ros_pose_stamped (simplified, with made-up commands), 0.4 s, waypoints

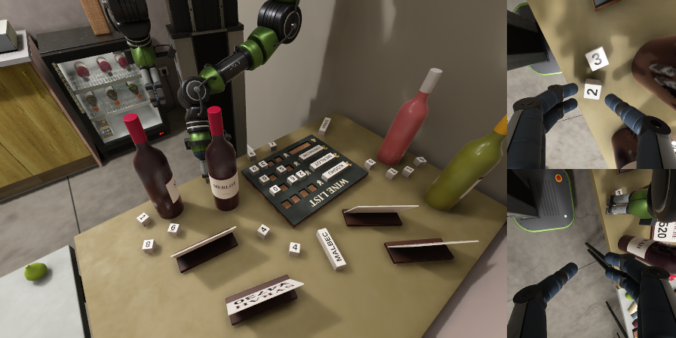R 110 -222 1045, 33 -1 -95, 95 0 33, 37, tips 0 -28 146, 12 26 146, -12 26 146. L 274 -147 865, -1 1 -100, 97 -23 -1, 36, tips 0 27 145, 12 -26 146, -12 -26 146. Base. Camera 794 -213 1389, -64 28 -72, 40 92 -1
right_pose: {position: {x: 0.1104, y: -0.2222, z: 1.0454}, orientation: {x: 0.698, y: 0.697, z: 0.115, w: 0.119}}
right_gripper: {position: 0.0366}
right_thumb: {thumb_x: 0.0000, thumb_y: -0.0276, thumb_z: 0.1458}
right_index: {index_x: 0.0115, index_y: 0.0261, index_z: 0.1465}
right_middle: {middle_x: -0.0115, middle_y: 0.0261, middle_z: 0.1465}
left_pose: {position: {x: 0.2737, y: -0.1467, z: 0.8649}, orientation: {x: -0.783, y: -0.622, z: 0.002, w: 0.005}}
left_gripper: {position: 0.0361}
left_thumb: {thumb_x: 0.0000, thumb_y: 0.0270, thumb_z: 0.1451}
left_index: {index_x: 0.0115, index_y: -0.0262, index_z: 0.1464}
left_middle: {middle_x: -0.0115, middle_y: -0.0262, middle_z: 0.1464}
base: {forward: 0.0000, left: 0.0000, turn_left: 0.000}

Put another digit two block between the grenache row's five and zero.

right_pose: {position: {x: 0.1106, y: -0.2222, z: 1.0454}, orientation: {x: 0.697, y: 0.697, z: 0.114, w: 0.119}}
right_gripper: {position: 0.0375}
right_thumb: {thumb_x: 0.0000, thumb_y: -0.0279, thumb_z: 0.1459}
right_index: {index_x: 0.0115, index_y: 0.0269, index_z: 0.1470}
right_middle: {middle_x: -0.0115, middle_y: 0.0269, middle_z: 0.1470}
left_pose: {position: {x: 0.2751, y: -0.1445, z: 0.8456}, orientation: {x: -0.796, y: -0.606, z: 0.002, w: 0.001}}
left_gripper: {position: 0.0362}
left_thumb: {thumb_x: 0.0000, thumb_y: 0.0270, thumb_z: 0.1450}
left_index: {index_x: 0.0115, index_y: -0.0263, index_z: 0.1463}
left_middle: {middle_x: -0.0115, middle_y: -0.0263, middle_z: 0.1464}
base: {forward: 0.0001, left: 0.0000, turn_left: 0.000}
